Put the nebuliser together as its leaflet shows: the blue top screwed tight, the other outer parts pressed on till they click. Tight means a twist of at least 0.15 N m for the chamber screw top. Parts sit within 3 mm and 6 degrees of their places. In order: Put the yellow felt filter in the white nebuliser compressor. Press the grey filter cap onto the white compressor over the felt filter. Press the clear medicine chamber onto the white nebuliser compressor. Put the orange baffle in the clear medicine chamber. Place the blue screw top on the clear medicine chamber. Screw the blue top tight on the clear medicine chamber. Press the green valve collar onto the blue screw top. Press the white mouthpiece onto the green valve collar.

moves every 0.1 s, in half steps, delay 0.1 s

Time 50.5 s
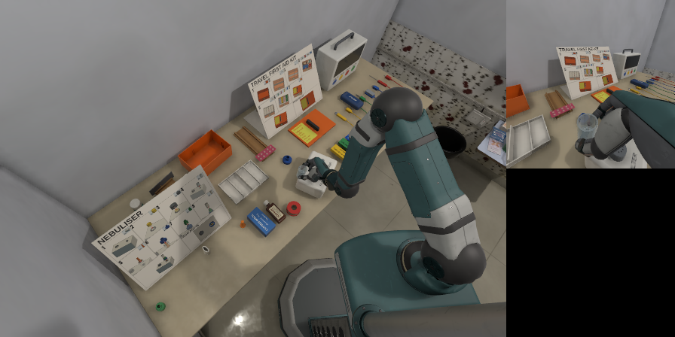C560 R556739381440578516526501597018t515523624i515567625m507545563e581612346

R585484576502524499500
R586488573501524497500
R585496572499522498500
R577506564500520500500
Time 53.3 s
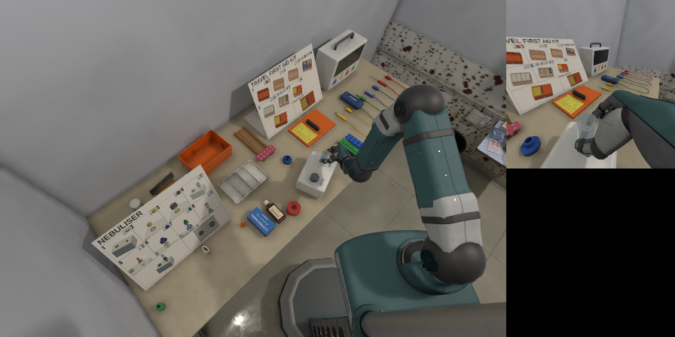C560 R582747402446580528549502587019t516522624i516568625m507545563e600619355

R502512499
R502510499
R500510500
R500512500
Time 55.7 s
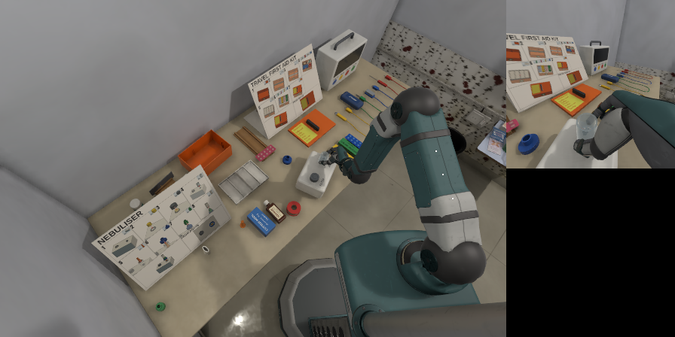C560 R582750403446580528549502587022t517520624i516569625m507545563e600622357

Rt499491500i500512500m500499506
Rt499495500m500501507
Rm500500506
Rm500500505
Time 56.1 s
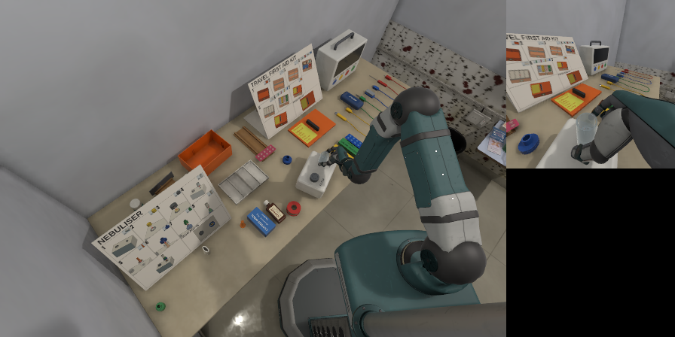C560 R582750402446580528549502587037t516511624i516581625m507544569e600622357

R500498500t500501500m500499504
R506482495500500500500
R512460487500502500500t500504500i500496500
R505436475502500499500t500505500i500495500
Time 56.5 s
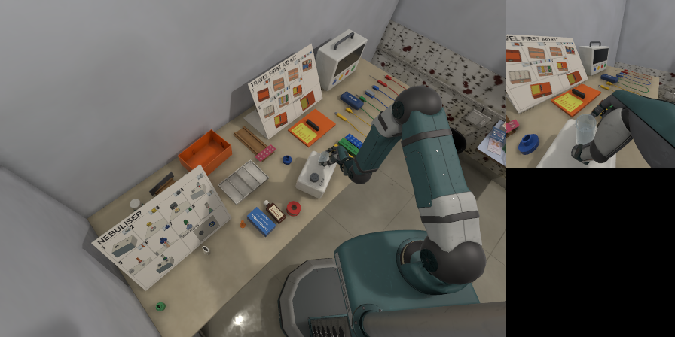C560 R583748402447580529549502587036t516512624i516582625m506543574e600621356

R489426461502496499500t499503500i499497500
R459442449502488499500t499504500i499496500
R432468440502480499500t500501500i500498500
R414492440502476499500t501507499i501492499m500500498
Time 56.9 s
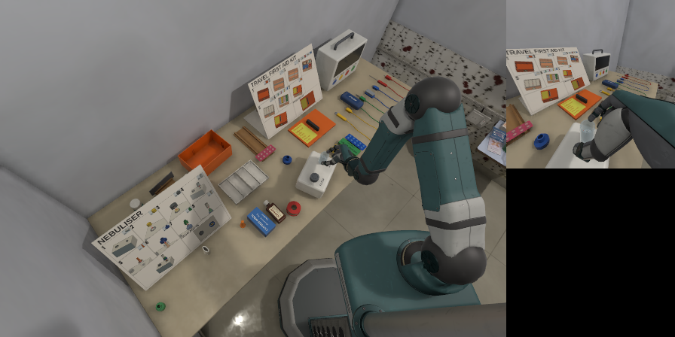C560 R577735391445580526542500591028t515517624i515576625m506543574e596607348

R410508440499474498500t500504500i500495500m499500500
R408516441499472498500t500504500m500500501
R408518441499472498500t500503500i500497500m500500501
R408520441500472500500t500511498i501489498m500500498
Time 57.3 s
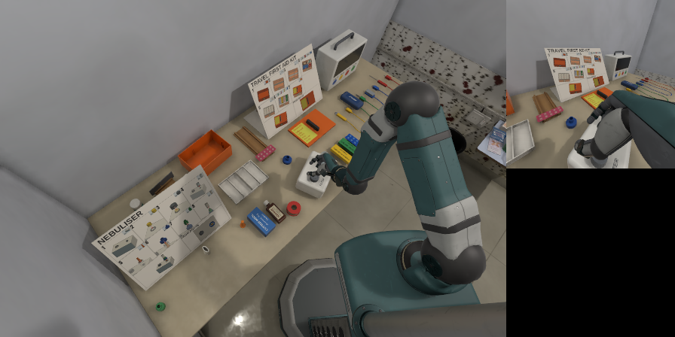C560 R561737380443580516526500596022t515521624i515572625m506543574e587608346

R408522441498472501500t500502500i500498500m500501500
R410522440498472501500t500499501i500503501m500500501
R410520440500472500500t500495501
R409518438500472500500
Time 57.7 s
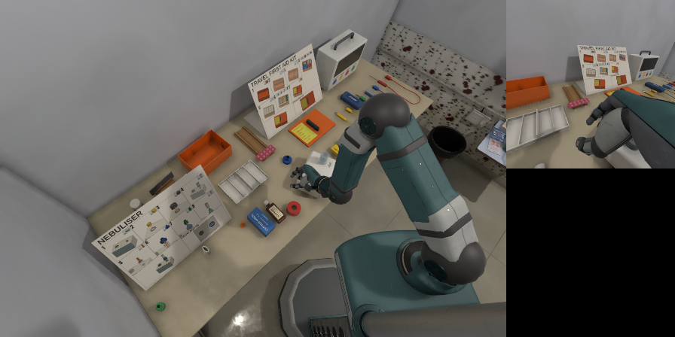C560 R543741368441581504507500600017t515524624i516569625m506543574e573612342

R409516438499472498500
R409514438499472498500
R410514436500472500500
R411514437500474500500
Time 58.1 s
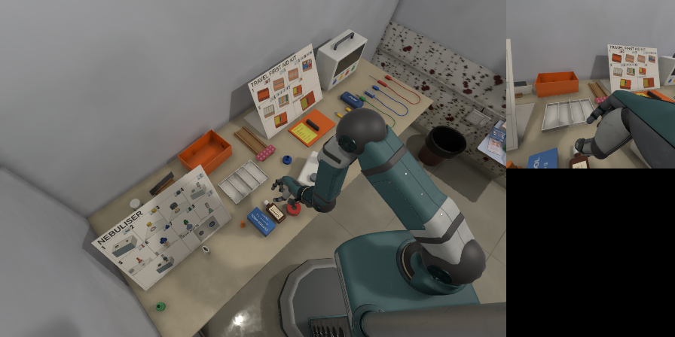C560 R524745355443582493487500599020t515522624i516571626m506543575e561615334

R411516437500474500500
R418526443500476500500
R428536449500480500500
R446540464500486500500
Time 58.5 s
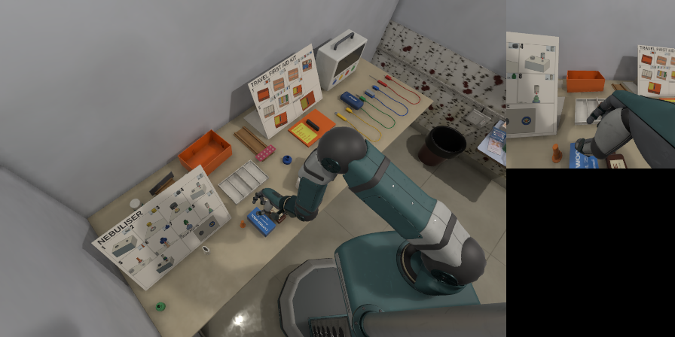C560 R507750343445582483470500595020t515522624i516571626m506543575e551619325

R467536479500492500500
R487522491
R496508497
hold
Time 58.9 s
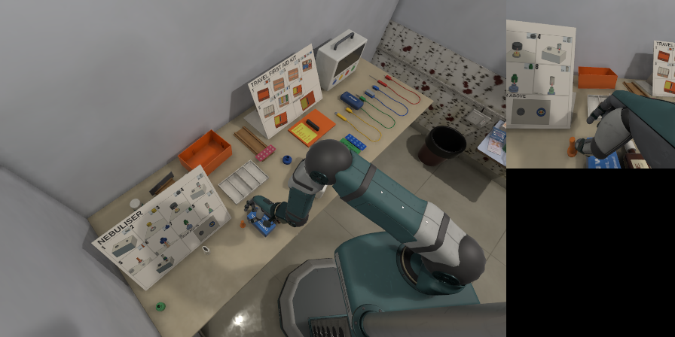C560 R501756339446582480465500594020t515522624i516571626m506543575e545627322

hold
R493516495500498500500t500504500i500496500
R485534492t500506499i500494499m500500499
R479542490500496500500t500503500i500497499m500501500
R478536491500496500500t500506499i500493498m500500499
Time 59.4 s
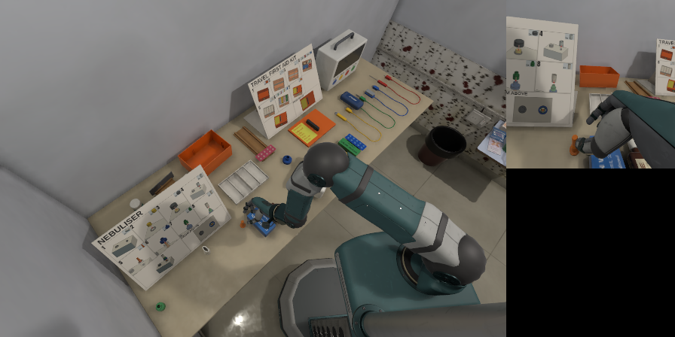C560 R499759338446582479464500593016t515525624i516568626m506543574e544630321

R480530492500496500500t500498500i500501500m500500501
R486524494t500504499i500495499m500500499
R492516497500498500500t501509498i501491498m500500497
Rt500499501i499502501m499500500
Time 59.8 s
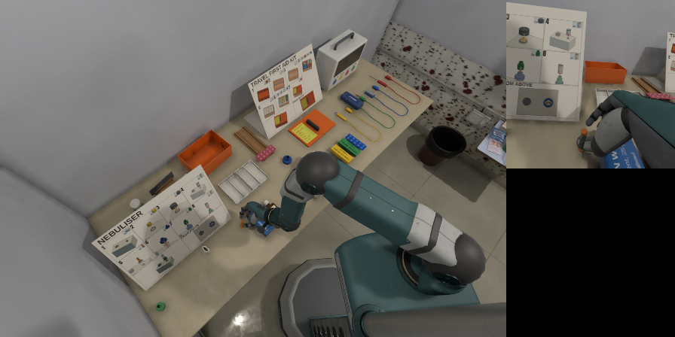C560 R495766337447582478462500592012t515527624i516565625m506543574e541637320

Rm500500501
hold
hold
Rt500506500i500495500
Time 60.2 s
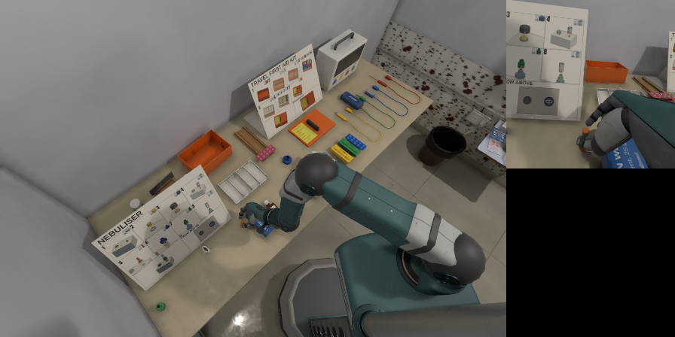C560 R495767337447582478461500592013t515527624i515566626m506544574e541638320

hold
Ri501494500
Rt500505500i501494500
Rt500505500i501494500
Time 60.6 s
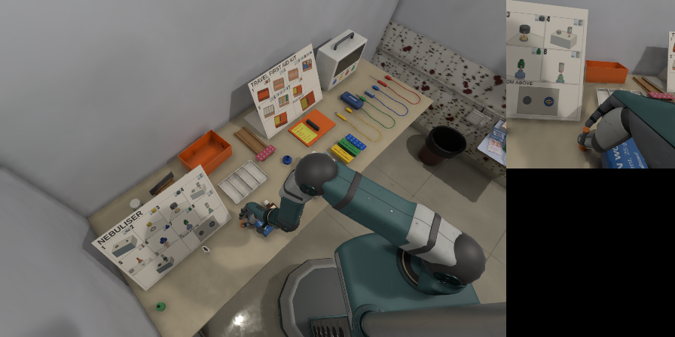C560 R495767337447582478461500592005t515532625i515562626m506544574e541638320

Ri501494500
R502496499t500502499i500497499
R502476499t500505498i501494498m500500499
R503450501t501508497i501492497m500500497
